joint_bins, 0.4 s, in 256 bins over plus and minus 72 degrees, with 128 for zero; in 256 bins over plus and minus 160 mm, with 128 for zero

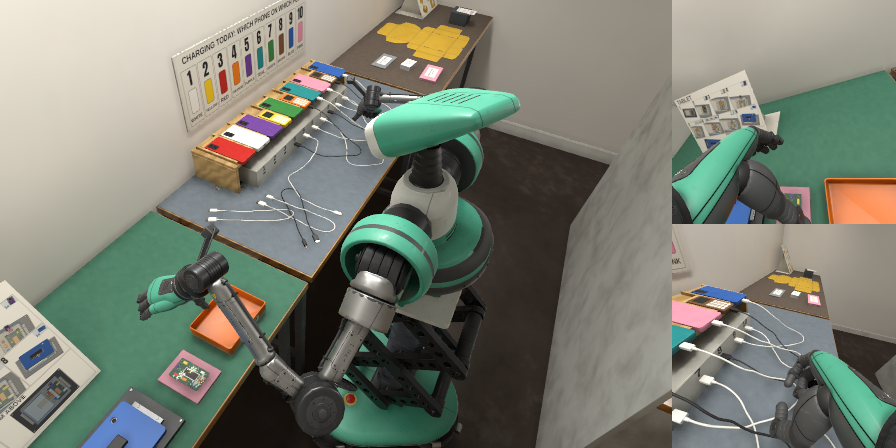R joints 86 96 -88 106 43 -73 126, 464 -602 124, 45 -5 -89, -10 -99 1, 11, tips 17 28 106, 17 66 108, 6 43 74, -10 40 66, -22 39 59. L joints 5 54 33 124 53 -96 36, 435 428 203, 7 -16 -98, -91 -42 0, 96, tips 15 12 123, 21 -106 124, 4 -106 125, -13 -107 122, -28 -104 102. Torso joints 228. Base. Camera -66 763 1014, 27 -64 -72, -89 -45 6

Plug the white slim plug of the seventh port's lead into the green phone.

128 133 109 130 120 139 142 30 128 128 128 128 128 128 128 128 128 128 128 128 128 128 128 128 128 128 128 128 128 128 255 128 128 128 128 128 128 128 128 128 128 128 128 128 128 128 128 128 128 128
